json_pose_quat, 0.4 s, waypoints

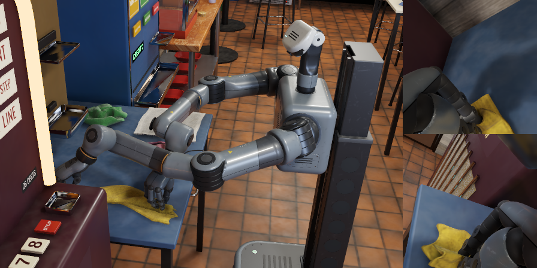R 480 304 789, 1 0 -100, 54 84 0, 0, tips 16 35 125, 24 51 125, 6 52 126, -13 48 121. L 778 285 790, 1 2 -100, -91 -42 -1, 0, tips 16 -36 124, 24 -49 124, 6 -49 125, -13 -48 121. Base. Camera 279 1497 1705, 6 -87 -48, -100 -9 3
{"right": {"position": [0.480, 0.304, 0.789], "rotation": [0.003, 0.282, 0.959, 0.001], "gripper": 0.000, "thumb": [0.016, 0.035, 0.125], "index": [0.024, 0.051, 0.125], "middle": [0.006, 0.052, 0.126], "ring": [-0.013, 0.048, 0.121]}, "left": {"position": [0.778, 0.285, 0.790], "rotation": [0.008, -0.842, 0.540, 0.001], "gripper": 0.000, "thumb": [0.016, -0.036, 0.124], "index": [0.024, -0.049, 0.124], "middle": [0.006, -0.049, 0.125], "ring": [-0.013, -0.048, 0.121]}, "base": [0.000, 0.000, 0.000]}

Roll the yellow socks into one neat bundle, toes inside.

{"right": {"position": [0.480, 0.307, 0.781], "rotation": [0.003, 0.282, 0.959, 0.002], "thumb": [0.021, 0.073, 0.107], "index": [0.022, 0.028, 0.114], "middle": [0.006, 0.040, 0.119], "ring": [-0.013, 0.047, 0.121]}, "left": {"position": [0.779, 0.288, 0.783], "thumb": [0.022, -0.071, 0.106], "index": [0.022, -0.028, 0.115], "middle": [0.006, -0.038, 0.119], "ring": [-0.012, -0.048, 0.121]}}
